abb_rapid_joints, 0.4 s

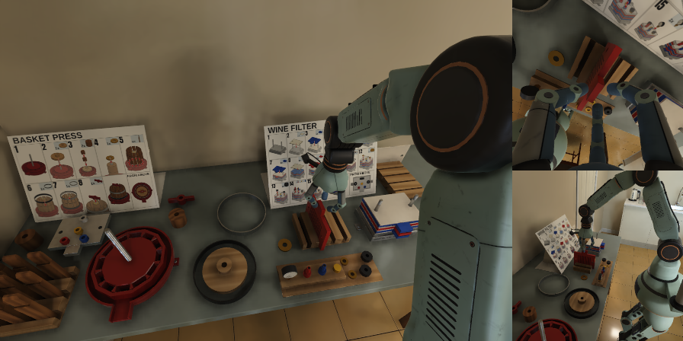R joints 8 22 106 0 46 80, 461 -69 1004, 0 -1 -100, 2 -100 1, 33, tips 0 -24 147, 21 12 146, -21 12 146. Torso joints 304. Base. Head -9 44. Camera 52 197 1561, 71 -11 -69, -15 -99 0
MoveAbsJ [8.2,21.7,106.5,0.4,46.3,80.4], vmax, fine, tool0;
g_MoveTo 32.8;
Set_thumb [0.0,-24.4,146.6];
Set_index [21.0,12.4,146.3];
Set_middle [-21.1,12.0,146.4];
Set_torso [304.1];
Set_base [0.0,0.0,0.0];
Set_head [-8.9,43.7];

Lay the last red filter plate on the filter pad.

MoveAbsJ [8.1,22.9,107.1,0.4,44.4,80.4], vmax, fine, tool0;
g_MoveTo 32.9;
Set_thumb [0.0,-24.5,146.5];
Set_index [20.4,11.6,146.3];
Set_middle [-21.3,11.6,146.4];
Set_base [0.2,-0.2,0.0];
